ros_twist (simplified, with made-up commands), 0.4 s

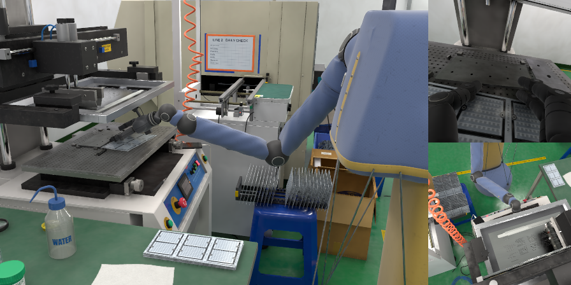R 1047 -284 874, 88 -16 -45, -12 -99 11, 72, tips 0 -48 177, 15 46 178, -15 47 178. Camera 400 1359 1413, 13 -94 -32, -99 -14 1

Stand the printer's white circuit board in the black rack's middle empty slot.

twist: {linear: {x: -0.083, y: 0.016, z: -0.002}, angular: {x: 0.02, y: 0.08, z: 0.07}}
gripper: {position: 0.073}
thumb: {thumb_x: 0.000, thumb_y: 0.000, thumb_z: 0.000}
index: {index_x: 0.000, index_y: 0.000, index_z: 0.000}
middle: {middle_x: 0.000, middle_y: -0.002, middle_z: 0.002}
